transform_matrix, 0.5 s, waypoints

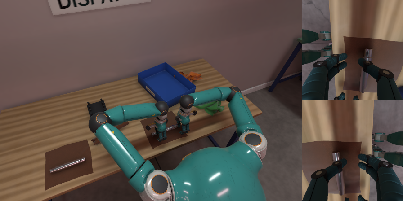R 387 -73 63, 0 0 -100, -100 -1 0, 27, tips 0 -22 146, 12 21 146, -12 21 147. L 389 69 66, -1 1 -100, 100 1 -1, 26, tips 0 22 146, 12 -21 147, -12 -21 147. Base. Camera -138 345 977, 64 -27 -72, -38 -93 1
right matrix: 0.009 -1.000 0.001 0.387 -1.000 -0.009 -0.004 -0.073 0.004 -0.001 -1.000 0.063; gripper: 0.027; thumb: 0.000 -0.022 0.146; index: 0.012 0.021 0.146; middle: -0.012 0.021 0.147
left matrix: -0.011 1.000 -0.005 0.389 1.000 0.011 0.007 0.069 0.007 -0.005 -1.000 0.066; gripper: 0.026; thumb: 0.000 0.022 0.146; index: 0.012 -0.021 0.147; middle: -0.012 -0.021 0.147
base: 0.000 0.000 0.000

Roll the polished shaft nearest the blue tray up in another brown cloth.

right matrix: 0.009 -1.000 0.002 0.385 -1.000 -0.009 -0.003 -0.067 0.003 -0.002 -1.000 0.017
left matrix: -0.010 1.000 -0.006 0.389 1.000 0.010 0.006 0.074 0.006 -0.006 -1.000 0.018; thumb: 0.000 0.022 0.145
